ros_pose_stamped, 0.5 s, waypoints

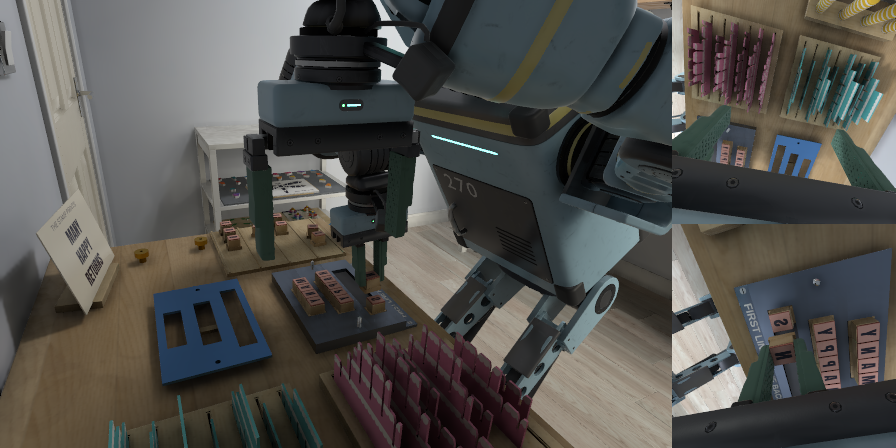R 415 78 60, -8 0 -100, 100 -6 -7, 23. L 596 294 255, 0 1 -100, 100 -5 0, 110. Base. Camera 752 587 398, -44 -82 -38, -89 46 3
right_pose: {position: {x: 0.4147, y: 0.0778, z: 0.0602}, orientation: {x: -0.727, y: -0.685, z: 0.028, w: 0.025}}
right_gripper: {position: 0.0230}
left_pose: {position: {x: 0.5961, y: 0.2939, z: 0.2547}, orientation: {x: -0.725, y: -0.689, z: -0.003, w: 0.004}}
left_gripper: {position: 0.1100}
base: {forward: 0.0000, left: 0.0000, turn_left: 0.000}

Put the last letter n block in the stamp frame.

right_pose: {position: {x: 0.4148, y: 0.0777, z: 0.0450}, orientation: {x: -0.727, y: -0.685, z: 0.027, w: 0.026}}
right_gripper: {position: 0.0120}
left_pose: {position: {x: 0.5959, y: 0.2936, z: 0.2549}, orientation: {x: -0.725, y: -0.689, z: -0.003, w: 0.003}}
base: {forward: -0.0001, left: -0.0002, turn_left: 0.000}
